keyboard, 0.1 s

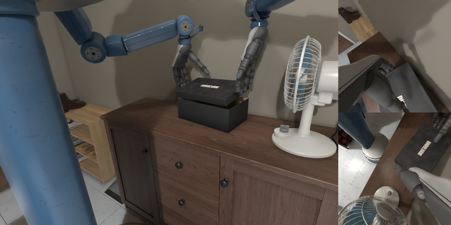R 382 170 756, 43 66 -62, -56 73 39, 41, tips 79 147 105, 38 204 137, 6 215 145, -25 206 139, -57 175 120. L 128 227 1046, 47 86 -20, 59 -47 -65, 136, tips 21 16 175, 30 -146 178, 6 -150 178, -18 -150 172, -40 -147 146. Camera 437, -3 37 93, 100 8 0

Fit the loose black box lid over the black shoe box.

R> d2 q1 z5 L> a1 f2 k1 j1 x9 index 0 -1 -1
